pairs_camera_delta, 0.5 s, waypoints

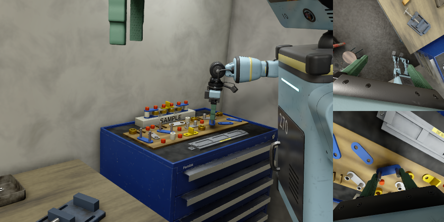R 211 20 1497, -6 96 26, -17 25 -95, 59. L -56 -113 485, -5 96 26, 11 -25 96, 110. Base. Camera 1418, 6 -96 -26

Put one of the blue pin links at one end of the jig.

R: position x=+68 y=+10 z=-69 rotation rx=-4.5 ry=+29.7 rz=+4.5 grip=-10 | L: position x=+0 y=+0 z=+0 | base forward=+0 left=+0 turn_left=+0.0
